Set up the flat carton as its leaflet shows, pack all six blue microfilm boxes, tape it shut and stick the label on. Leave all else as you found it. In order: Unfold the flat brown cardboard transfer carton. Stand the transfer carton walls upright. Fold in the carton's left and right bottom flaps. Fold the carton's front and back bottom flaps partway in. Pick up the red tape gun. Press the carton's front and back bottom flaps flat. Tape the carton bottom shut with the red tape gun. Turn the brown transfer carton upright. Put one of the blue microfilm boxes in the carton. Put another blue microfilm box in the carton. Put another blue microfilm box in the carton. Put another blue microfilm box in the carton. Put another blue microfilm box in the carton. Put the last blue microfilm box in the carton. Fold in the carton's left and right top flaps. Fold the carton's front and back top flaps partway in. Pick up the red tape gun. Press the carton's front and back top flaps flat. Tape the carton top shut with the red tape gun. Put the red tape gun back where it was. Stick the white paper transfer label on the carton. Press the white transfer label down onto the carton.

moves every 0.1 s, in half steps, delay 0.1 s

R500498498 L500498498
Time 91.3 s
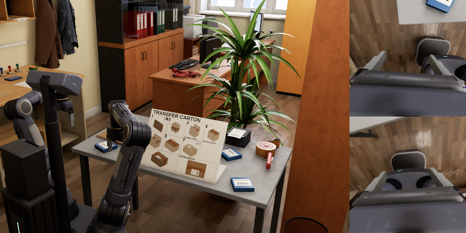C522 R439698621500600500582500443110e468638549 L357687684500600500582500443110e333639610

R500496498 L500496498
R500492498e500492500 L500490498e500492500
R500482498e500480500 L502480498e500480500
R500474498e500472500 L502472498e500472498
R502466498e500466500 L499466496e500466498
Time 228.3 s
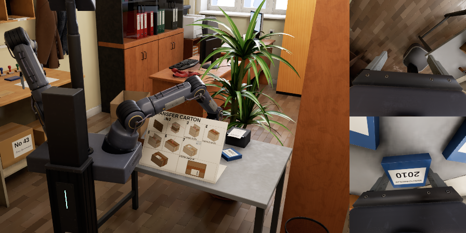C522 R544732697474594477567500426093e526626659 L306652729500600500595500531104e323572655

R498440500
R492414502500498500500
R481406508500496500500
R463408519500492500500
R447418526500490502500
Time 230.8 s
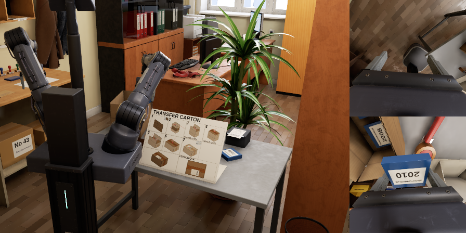C522 R455674746490594467596500471093e483604689 L306653729500600500595500531104e323572655

R412498547502488500500
R421500542500488500500
R434500535500490502500
R456498522502494500500
R481498508502496500500
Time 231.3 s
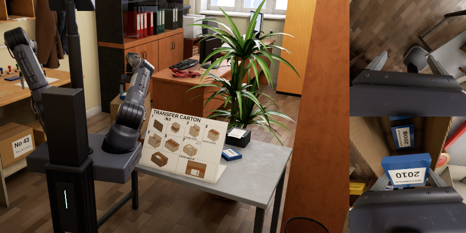C522 R433674758493594466598500482093e462617702 L305653729500600500595500531104e323572655

R498498498
hold
hold
R502520498
R502544498
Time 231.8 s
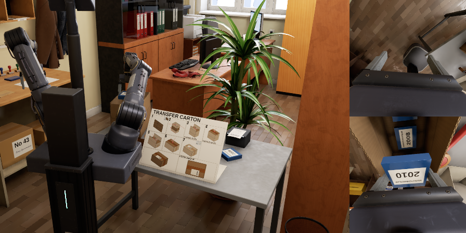C522 R432674759494594467599500483093e458618703 L305653729500600500595500531104e323572655

R502572498
R502592498
R502602498
R502600498
R502602498
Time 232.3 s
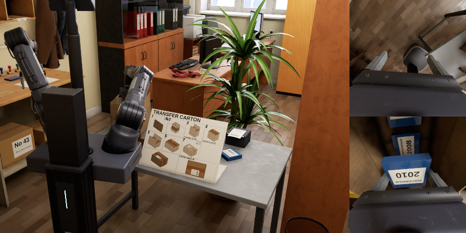C522 R432698759494594466599500483093e460625705 L305653729500600500595500531104e323572655

R502598498
R501588496
R502568498
R502548498e499540506
R502528500500500500511
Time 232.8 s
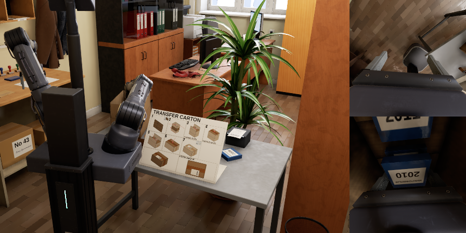C522 R432721758494594466599500483093e459639708 L305653729500600500595500531104e323572655

R502512498
hold
hold
R502492498
R502472498
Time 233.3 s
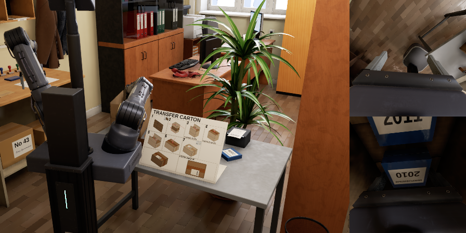C522 R432724758494594466599500483104e459642708 L305653729500600500595500531104e323571655

R502448498
R502420498
R502402498
R502392498
R501394496
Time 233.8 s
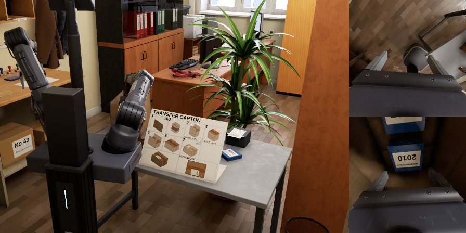C522 R432705759494594466599500483104e461632707 L305653729500600500595500531104e323571655

R502392498
R505396497500498500506
R523404493500492500500
R544422486500482500500
R565456481500474500500
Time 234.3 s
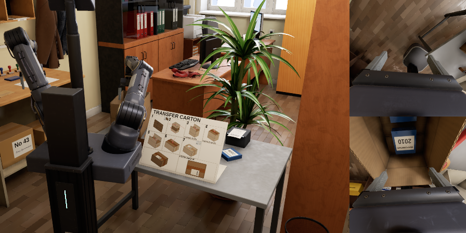C522 R435677758496594466599500488110e460619703 L305653729500600500595500531104e323571655

R583484479500466500500e549480483
R589498478498464500500
R585500479498464500500
R585498477500464500500
R587498478502464500500
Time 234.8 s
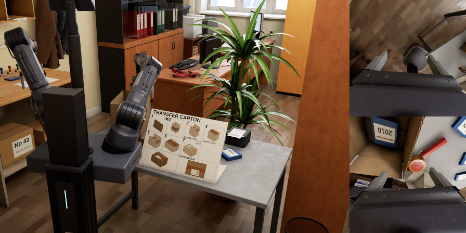C522 R457674753506594466598501520110e472612698 L305653729500600500595500531104e323572655

R585498479500464500500
R585500479500464500500
R585500479500464500500
R586498481500464500500
R584498481500464500500e542490470
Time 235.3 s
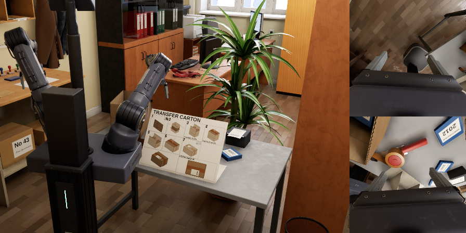C522 R481674747517594470586501552110e484606689 L305653729500600500595500531104e323572655

R586500481500462500500e544490467
R584500481502464500500e540488466
R582502481502464500500
R580506482500464500500
R578512482500464500500
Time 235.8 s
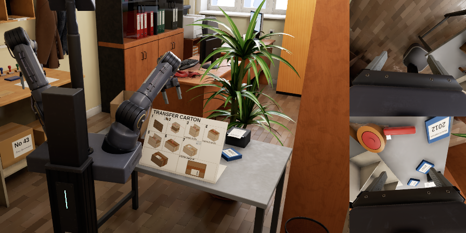C522 R504674743526594479562500578110e496602680 L306653729500600500595500531104e323571655

R578520482500464500500
R574526483500464500500
R570532484502464500500
R568538485502464500500
R566542485500466500500e535518476
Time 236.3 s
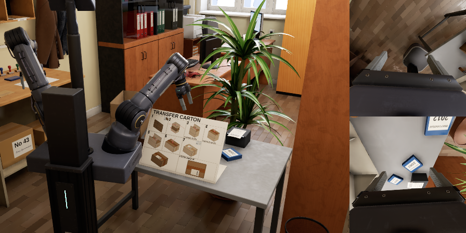C522 R525682739532594489532500595110e504601671 L306652729500600500595500531104e323571655

R566548485500464500500
R564550485500464500500
R562548486502464500500
R564550485502464500500
R564550485502464500500
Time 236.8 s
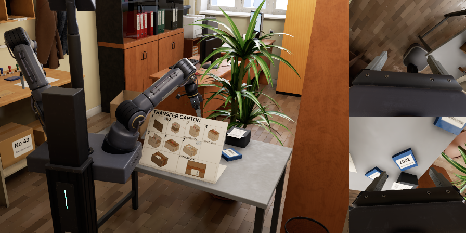C522 R541694736533594499501500600110e514606665 L306652729500600500595500531104e323572655

R562548486500464500500
R559548487500466500500
R545548490502476498500
R527544492502486498500e519534494
R511528495500492500500
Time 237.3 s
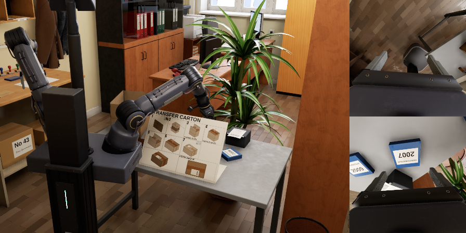C522 R558710732532594510469500595110e522615660 L306652729500600500595500531104e323572655

R502506498
hold
hold
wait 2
R498498498
R496498501
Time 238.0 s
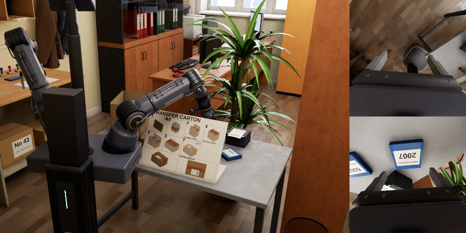C522 R559712732532594511467500594110e523618659 L306652729500600500595500531104e323572655

hold
hold
hold
R500524498
R500552498
R498570498
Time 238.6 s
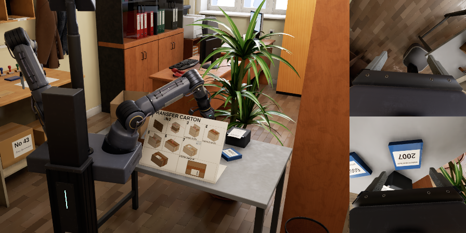C522 R558714732532594511467500594110e523619660 L306652729500600500595500531104e323572655

R498572498
R498560498
R498542498
R500520498
hold
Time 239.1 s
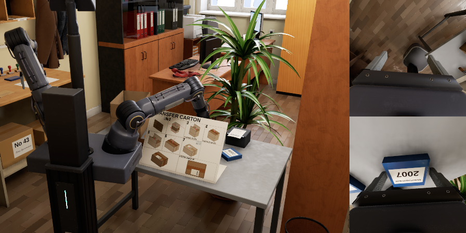C522 R558730732532594511467500594110e524629665 L306652729500600500595500531104e323572655

hold
R500500498500500500481
hold
hold
hold
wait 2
